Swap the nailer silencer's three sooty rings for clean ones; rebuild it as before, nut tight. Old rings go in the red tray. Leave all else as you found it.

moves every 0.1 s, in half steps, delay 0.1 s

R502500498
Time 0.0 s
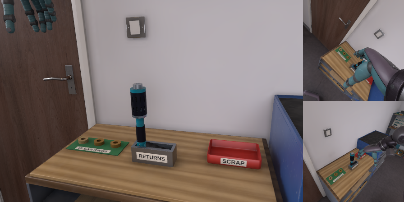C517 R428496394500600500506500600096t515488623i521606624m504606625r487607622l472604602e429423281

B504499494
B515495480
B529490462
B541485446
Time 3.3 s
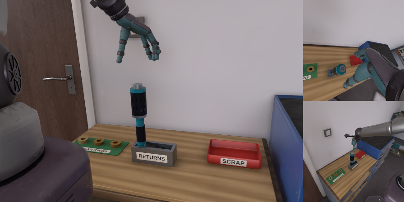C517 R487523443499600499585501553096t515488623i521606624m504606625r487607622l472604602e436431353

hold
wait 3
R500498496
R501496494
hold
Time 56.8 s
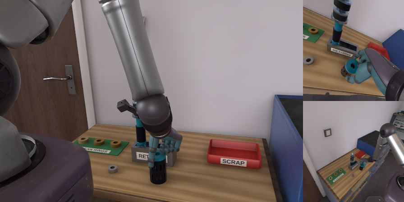C517 R500593411482598510551500586043t515507625i515586625m506543574r490541566l479540558e477458378

R498454500t500503500i500495500
R495426506502506502500t500510500i500488500
R493404513504514502500t500510500i500488500e468420435
R487390527506522505500t500510500i500495500e457416424
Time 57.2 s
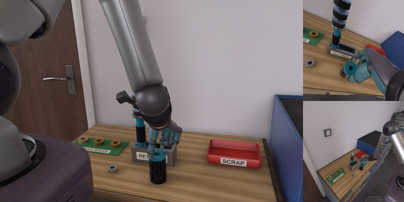C517 R500583412482598511553500585030t515515625i515576626m506543574r490540566l478539559e474449372

R482384541507528507500t500498500i500498500
R477382550507530509500t500502499i500493499m500500499r500500499l501500499
R475384556507530509500t500500499i500499500m500501500l501500500e430438433
R472386560509530509500t500507499i500495499m500500499e421448441
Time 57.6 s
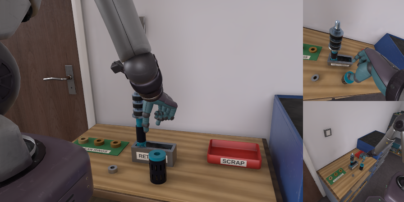C517 R497564420480596518566499575024t515518624i516571625m506543574r490540566l479539559e464436359

R472388562509532509500t500503500i500501500m500500501l500500501e420458448
R470390566509532509500t500503500i500496500e430466449
R470390568507532507500t500500501i500502501
R472398568507528507500
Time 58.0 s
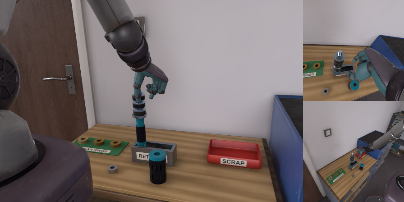C517 R492548429480595526577499564020t515522624i516570625m506543574r490540566l479539560e455431353

R472408566507526507500
R477440556506518505500
R482476543e493502509
R490510523e494510526
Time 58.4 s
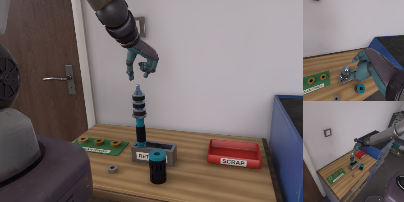C517 R488535441481593532585500552022t515521625i516572626m506543574r490540566l479539560e449429348

R497532510e489514535
R500530500e485512529
Re488508519
hold
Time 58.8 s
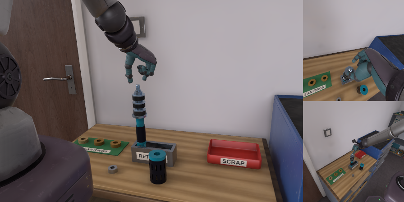C517 R487539443481593532586500552022t515521625i516572626m506543574r490540566l479539560e448431352

hold
hold
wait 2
R500520496
R500540496
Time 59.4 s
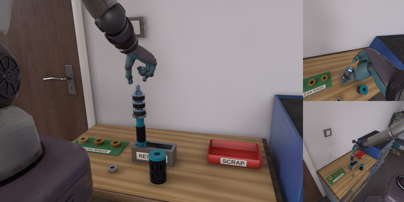C517 R487539443481593532585500552022t515521625i516572626m506543574r490540566l479539560e447431352

R500554496
R500550498
R500534496
hold
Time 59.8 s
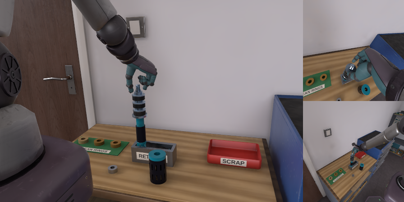C517 R487548443481593532585500552022t515521625i516572626m506543574r490540566l479539560e441435361

hold
Rt500506500i500494500
hold
Rt500506500i500493500
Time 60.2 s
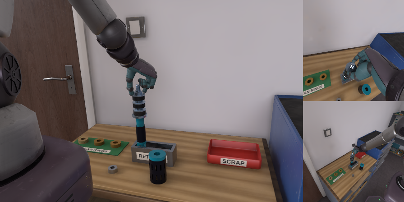C517 R487549442481593532585500552017t515524625i516569626m506543574r490540566l479539560e440436362

Rt500506500i500493500
Rt500502499i500496499
Rt500507498i500493498m500500499l500500499
Rt500511496i501489496m500500497r500500497l500500497
Rt501513497i502487496l501500497
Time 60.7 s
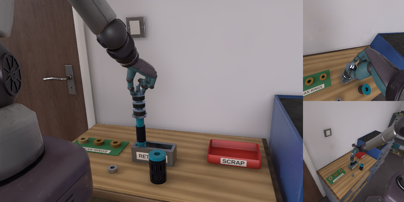C517 R487549442481593532585500552013t515526625i515566626m506543574r490540566l479539560e440436362

Ri502487496m500500497r500500497
Rm500500497r500500497l501501497
Rm500500497
Rm500500497r500500497l500500498
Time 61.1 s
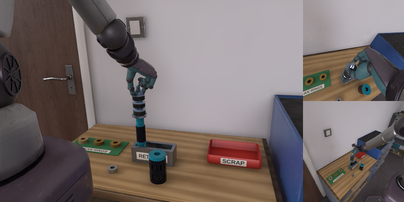C517 R487549442481593532585500552013t515527625i516566626m506544570r490540562l479539556e440436362

Rm500500497r500501497l500500498
hold
Rm500500497r500501498l500501498
R502484498
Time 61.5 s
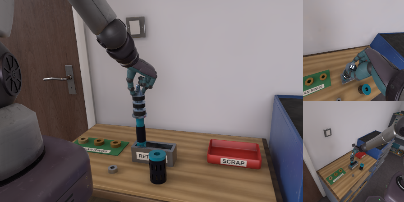C517 R487549442481593532585500552014t515527625i515566626m506544567r490540558l479540553e440436362

R502460498
R500434500m500501498r499501499l500501499
R494420503
R476430522e537476451
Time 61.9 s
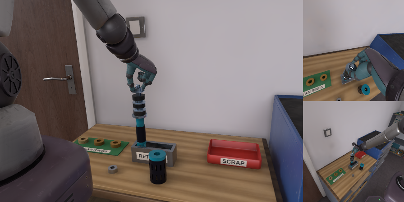C517 R487544443481593532586500552014t515527625i515566626m506544564r490541557l478541552e444433357

R449460550r500502499e503498494
R427502574e468522541
R416544583e445544577
R420576579e429560594
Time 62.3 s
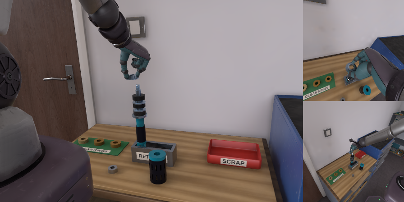C517 R479537451481593532585500552014t515527625i515566626m506545563r490543556l478542551e445433356

R429598570e418574601
R441612557e410588600
R452622546e407600596
R463630535e406614588
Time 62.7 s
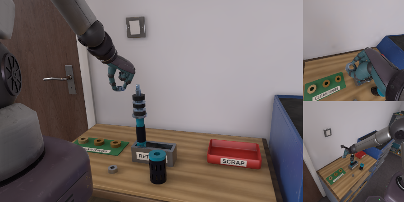C517 R468551462481593531585500552014t515527625i515566626m506545563r490543556l478542551e435442369

R471636527e408624580
R480640518e413632570
R487638511e418642561
R493626505e427636548
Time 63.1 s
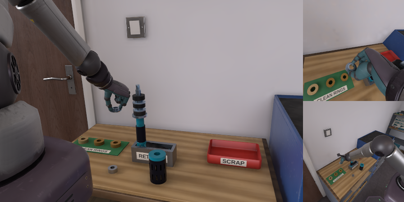C517 R462576468481593531585500552014t515527625i515566626m506545563r490543556l478542551e417466385

R498606502e445618535
R500570498e466582521
R500536498e483546510
R502514496e492520503
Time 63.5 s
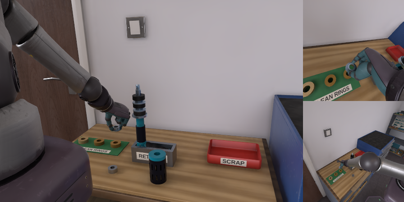C517 R462591469481593532585500552014t515527625i515566626m506545563r490543556l478542551e411480389

Re500506502
hold
hold
hold
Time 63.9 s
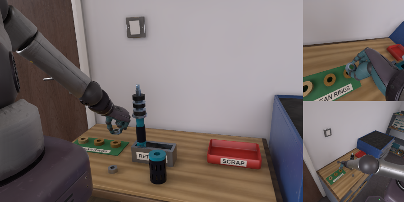C517 R462594468481593532585500552014t515527625i515566626m506545563r490543556l478542551e410482389

R496510496
R493522493e480530500
R489538493500500502500e472550501
R490546495e472556501
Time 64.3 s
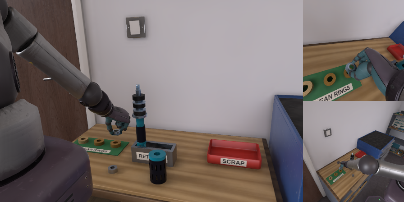C517 R461595468481593532586500552014t515527625i515566626m506545563r490543556l478542551e409484390

R494544495e480556504
R498536496e486544503
R500520496e490528501
Re498514502
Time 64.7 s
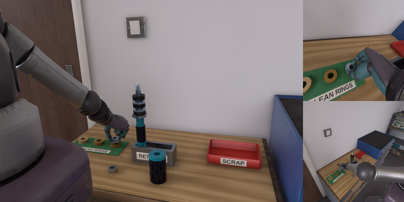C517 R460603468480593532585501552014t515527625i515566626m506545563r490543556l478542551e404494390

hold
R502500498
hold
hold
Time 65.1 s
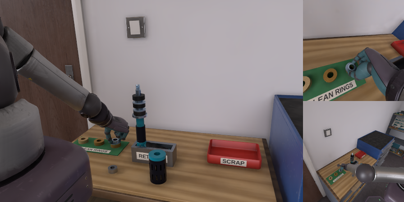C517 R460604468480593532585500552014t515527625i515566626m506545563r490543556l478542551e404494390

Rt500511497i501489497m500500501r500500501
Rt500504498i500496498m500499505r500499502l501498502
Rt500497499i500504499m500499509r500499505l500499504
Rt500494500i500506500m500499505r500498505l500499505
Rt500493501i500506501m500500502l500499504
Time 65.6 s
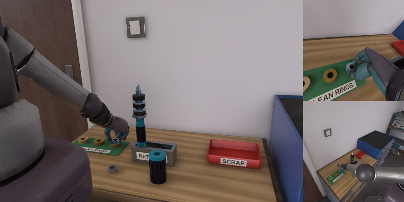C517 R460604468480593532586500552018t515524624i515570625m506543570r490542561l478540555e404494390

Rt500496500i500503500m500500502r500500502l500500502
R500484496t500499500m500500504r500500502l500500502
R500460496r500500502
R502428496t500492500i500508500r500500502l501500502
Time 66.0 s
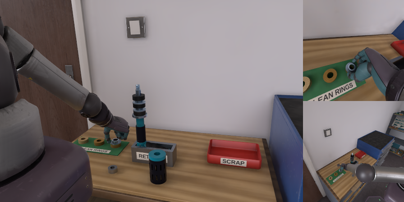C517 R460602468480593532586500552023t515520624i515573625m506543573r490541563l478540558e404492390

R502396496r500500502
R507376495
R509364493r500499501l500499501
R513362489r500499501
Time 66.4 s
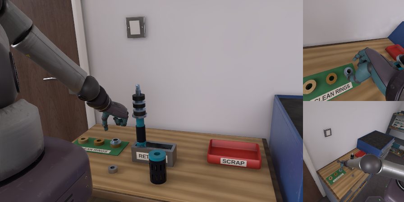C517 R460584467480593532586500552034t515513624i515581625m506543574r490541565l479539559e411473386

R518360484
R522360478e605364433
R526362474e605376423
R533366467e604392417
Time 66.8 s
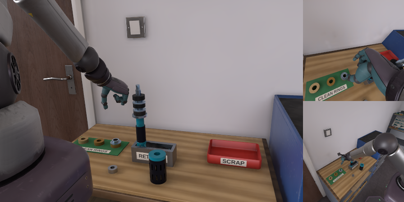C517 R463564465480593532586500552035t515512624i515581625m506543574r490540566l478539560e423455379

R542372460e605404411
R553380451e597416405
R564390442
R575408431
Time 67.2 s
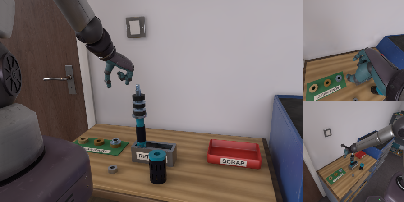C517 R471541457480593532586500552035t515512624i515581625m506543574r490540566l478539560e443435360

R584430421
R582462421
R568496434
R546524454
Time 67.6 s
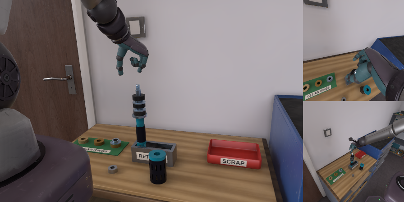C517 R484533446480593532586500552035t515512624i515581625m506543574r490540566l478539560e452429348

R524540476
R511538489
R503526494
hold
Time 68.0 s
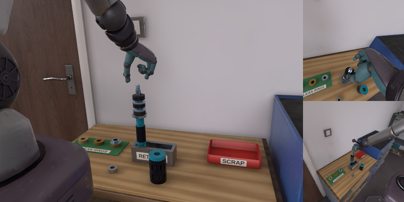C517 R487539443480593532585501552035t515512624i515581625m506543574r490540566l478539560e451430351

hold
hold
hold
R502514498
R502530496
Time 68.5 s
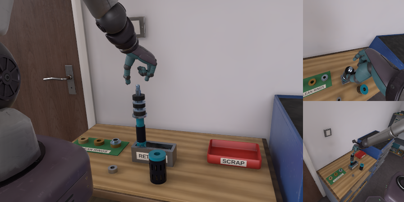C517 R487539443480593532585501552035t515512624i515581625m506543574r490540566l478539560e450430351

R500552496
R500562496
R500558496
R500544496502500498500
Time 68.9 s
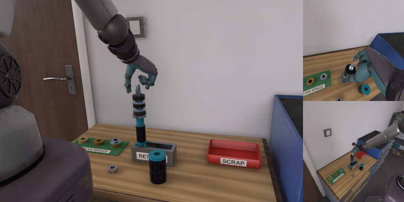C517 R487548442480593532585501552035t515512624i515581625m506543574r490540566l478539560e444434359

R500526496
hold
hold
Rt500505500i500495500
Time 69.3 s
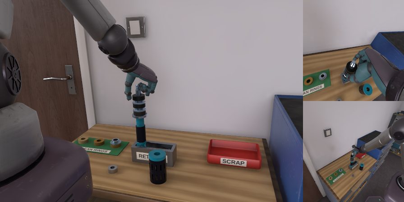C517 R487552442481593532585500552035t515512624i515581625m506543574r490540566l478539560e435440366

hold
Rt500505500i500495500
Rt500504500i500496500
Rt500504500i500495500
Rt500504500i500496500
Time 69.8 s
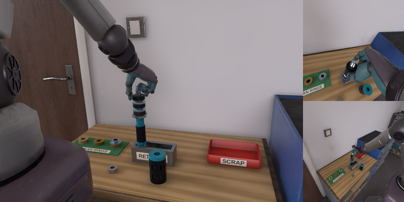C517 R487552442481593532585500552025t515519624i515574625m506543574r490540566l478539560e435440366

Rt499500500i500501500
Rt500503499i500497499l501500499
Rt501508499i501492499m500500498r500500498l501501498
Rt501511498i501489498m500500497r500500497l501500497
Rm500500497r500500497l501500497
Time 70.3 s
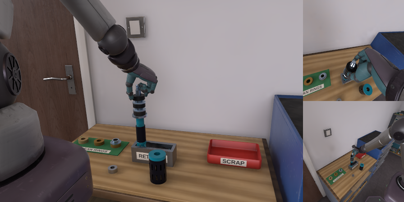C517 R487552442481593532585500552023t515520624i515572625m506543573r490540566l479539559e435440366

Rt501511498i501489498m500500497r500500497
Rm500500497r500500497l500500497
Rm500500497r500500497
Rm500500497r500500497l500500498
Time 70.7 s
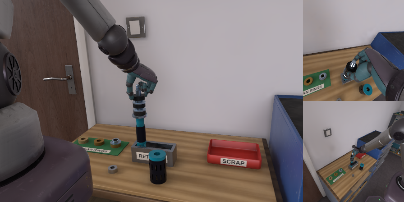C517 R487552442481593532585500552022t515521624i515572625m507543568r490540560l479539554e435440366

Rm500500497r500501497l500501498
hold
Rt500511498m500500497l500501498
R502498498m500501498r499501499
hold
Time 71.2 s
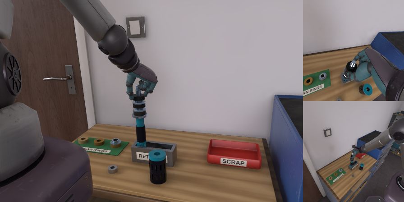C517 R487552442481593532585500552022t515521624i515572625m507543564r490541558l479540552e435440366

R502498496
R502498496t501511498m500501499r500501499l500501499
hold
hold
R502474496
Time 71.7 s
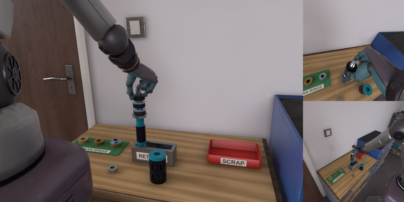C517 R487552442481593532585500552023t515521624i515572625m507545563r490542556l478541551e435440366

R502448496
R502420496
R506406497e606442399
R528416497500498500500e607458411
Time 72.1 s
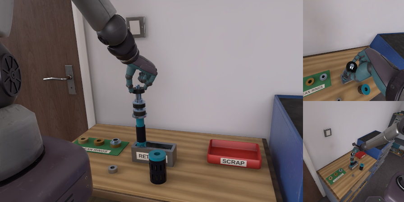C517 R487545442480593532586500552023t515521624i515572625m507545563r490542556l478541551e442435359

R553442495500496500500
R585484492500492500500
R607518490500490500500
R624542487500490500500
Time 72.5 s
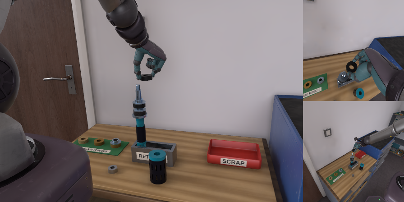C517 R496536442480593532584500554023t515521624i515572625m507545563r490542556l478541551e458430348

R628556488500492500500
R626564487502492500500
R622570487502492500500
R620574487502492500500
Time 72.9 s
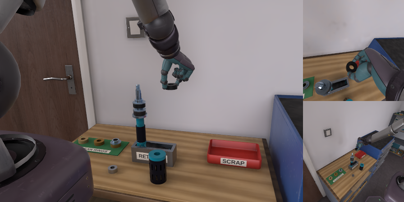C517 R516545440478593530581500558023t515521624i515572625m507545563r490542556l478541551e478436349

R618576489500492500500
R616580489500492500500e640598467
R612582488500492500500e637612456
R609586490502492500500e629626450
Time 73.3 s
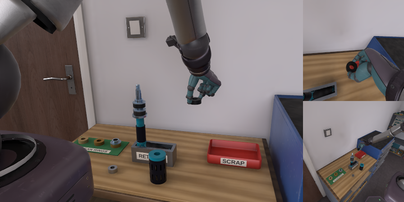C517 R538560439476593529578500563023t515521624i515572625m507545563r490542556l478541551e507453343

R605588490502492500500e620642443
R603594489502492500500e606656443
R597598491500492500500
R585604492500492498500
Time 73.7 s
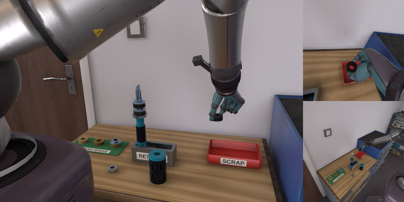C517 R553573437475593528575500566023t515521624i515572625m507545563r490542556l478541551e522471336

R571606492
R547594494
R522576496
R506546499
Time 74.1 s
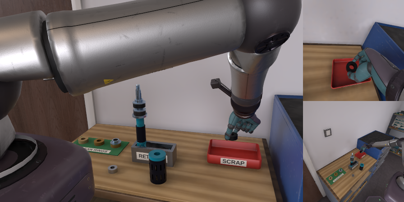C517 R564590436474593527573500569023t515521624i515572625m507545563r490542556l478541551e531496331

hold
hold
hold
hold
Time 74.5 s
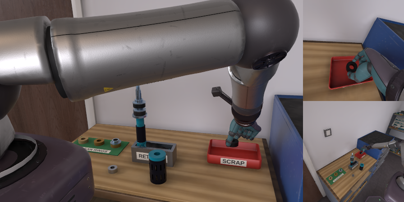C517 R565595436475593527573500568023t515521624i515572625m507545563r490542556l478541551e532501331

hold
hold
R496496500
R494496501
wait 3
